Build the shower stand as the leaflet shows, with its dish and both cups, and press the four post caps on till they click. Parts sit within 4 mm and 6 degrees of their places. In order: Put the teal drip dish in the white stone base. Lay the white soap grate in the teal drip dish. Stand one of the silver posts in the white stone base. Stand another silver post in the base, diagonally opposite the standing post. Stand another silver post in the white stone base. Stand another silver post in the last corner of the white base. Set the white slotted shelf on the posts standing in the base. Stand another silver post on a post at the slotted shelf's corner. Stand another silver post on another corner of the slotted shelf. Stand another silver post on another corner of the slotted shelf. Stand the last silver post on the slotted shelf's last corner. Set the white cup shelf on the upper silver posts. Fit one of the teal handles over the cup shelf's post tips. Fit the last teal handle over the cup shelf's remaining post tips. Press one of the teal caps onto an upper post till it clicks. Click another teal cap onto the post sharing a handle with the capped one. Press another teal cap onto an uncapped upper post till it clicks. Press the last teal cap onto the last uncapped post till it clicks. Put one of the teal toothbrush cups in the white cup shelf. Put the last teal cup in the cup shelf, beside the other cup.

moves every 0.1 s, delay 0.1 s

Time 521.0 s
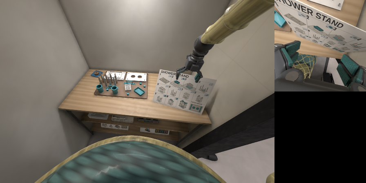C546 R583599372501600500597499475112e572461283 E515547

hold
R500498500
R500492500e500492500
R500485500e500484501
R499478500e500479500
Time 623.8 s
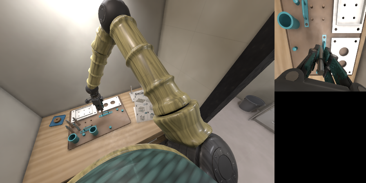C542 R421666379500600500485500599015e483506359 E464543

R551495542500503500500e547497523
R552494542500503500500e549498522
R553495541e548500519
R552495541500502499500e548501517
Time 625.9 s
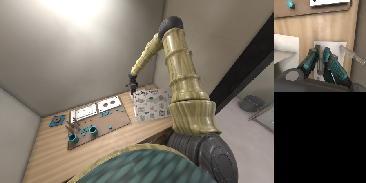C542 R488674433500600499493501600015e541521382 E464543

R501500499
R502502497501500499500
R502503496
R501503496501499499500
R502503497
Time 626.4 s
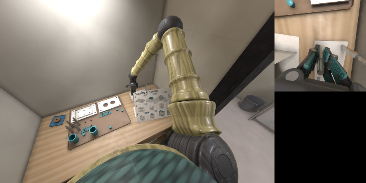C542 R489676432501600500493500600015e539520382 E464543

R502504498
R501505499
R500505499
R499505499
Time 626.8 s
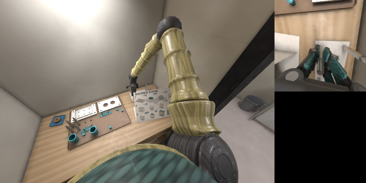C542 R489678431501600500493500600015e538521383 E464543

R499505499
R500505499
R500505499
R500505499
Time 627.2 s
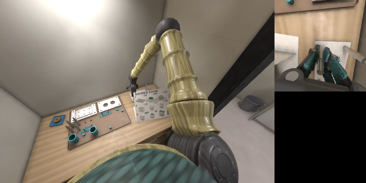C542 R489680431501600501492499600015e537523383 E464543

R500505500
R500505499
R500505499
R500506499
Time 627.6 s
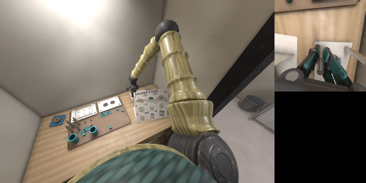C542 R489682431501600501493500600015e537524384 E464543

R500509499
R500501501500500500500
R500501500
hold
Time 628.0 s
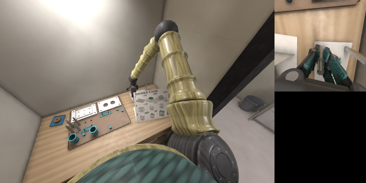C542 R489682431501600501492499600015e537524384 E464543

hold
hold
hold
R500500500
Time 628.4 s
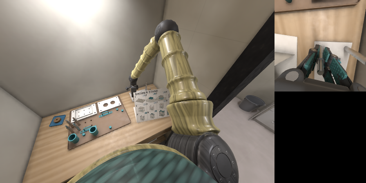C542 R489682431501600501493499600015e536524384 E464543

hold
hold
hold
hold
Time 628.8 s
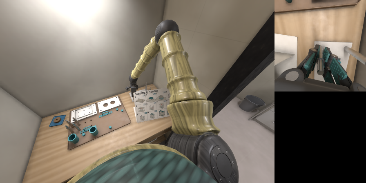C542 R489682431501600501493499600015e537524384 E464543

hold
hold
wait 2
R500500500500500500518
hold
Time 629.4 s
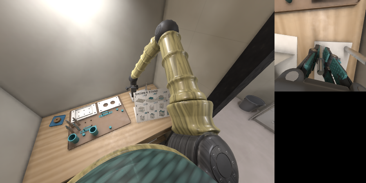C542 R489682431501600501493499600015e537524384 E464543

hold
R499499499
R499496499
R499488499
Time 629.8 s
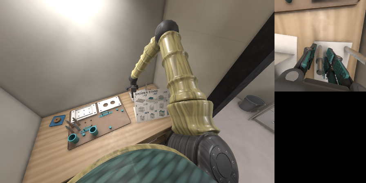C542 R489682431501600501493499600033e537524384 E464543

R497475499
R490460498
R477456497500500499483
R456468496500498499500
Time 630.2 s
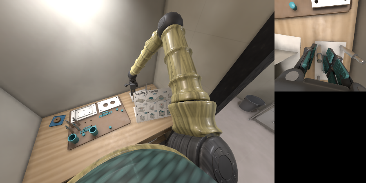C542 R484667431501600501493499600031e537514379 E464543

R440486495499497500500
R432500495499496500500
R432507494500495500500e454517502
R432508491500493500500
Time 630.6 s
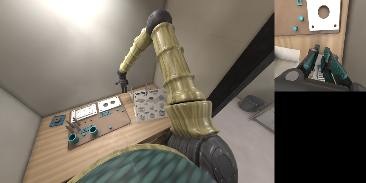C542 R457665428501600500487500599016e520517379 E464543

R432508488500493500500
R432508487501493501500
R433508486501493501500
R434508484500492501500
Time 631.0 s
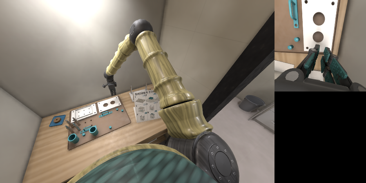C542 R428669423502600500476500597016e499525377 E464543

R435508483500493501500
R435508482501493501500e459524490
R434508480501493500500
R435509478500494500500
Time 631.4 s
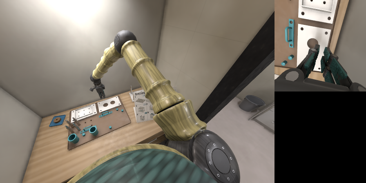C542 R399672415502600500466500594016e480536373 E464543

R436508477500494501500
R437508476501494501500
R438508475501495501500
R440509475500497501500
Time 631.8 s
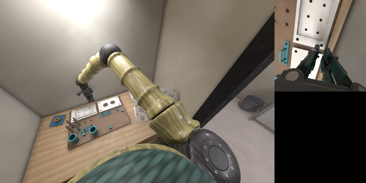C542 R372676404501600500458501591016e461549364 E464543

R449512479500498501500
R465519485
R481524492
R492524497e494525497
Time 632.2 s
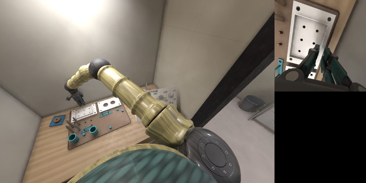C542 R355683397501600499456501590016e450563357 E464543

R498518499
R501509501
R501502500501500500500
hold
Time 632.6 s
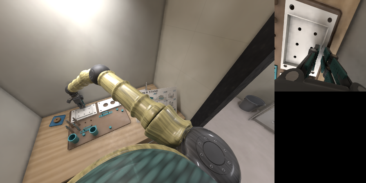C542 R355688397501600500456500590016e449568356 E464543

hold
R500506500500500501500
R500511500
R500514500
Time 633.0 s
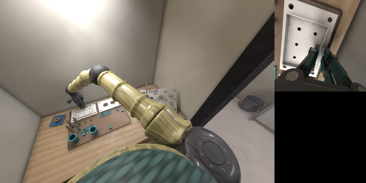C542 R355691397500600500456500590016e449569356 E464543

R500512500
R500508500
hold
hold
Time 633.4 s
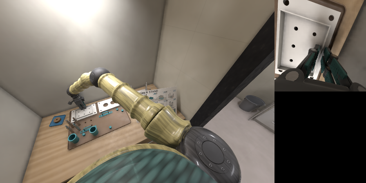C542 R355694397500600500456500590016e448572356 E464543

R501501500500500500484
hold
hold
hold
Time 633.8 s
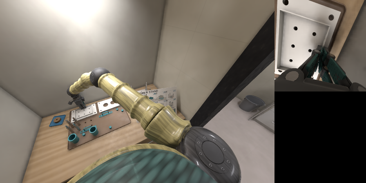C542 R355694397500600500456500590003e449572356 E464543

hold
hold
R500490500
R500479500
R503462501
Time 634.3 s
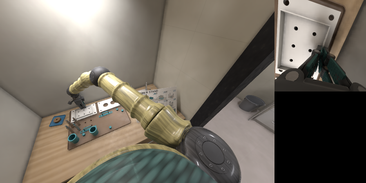C542 R355690397500600501456499590003e449568356 E464543

R509450502
R521445510
R535450516e533450518
R548464522498501500500
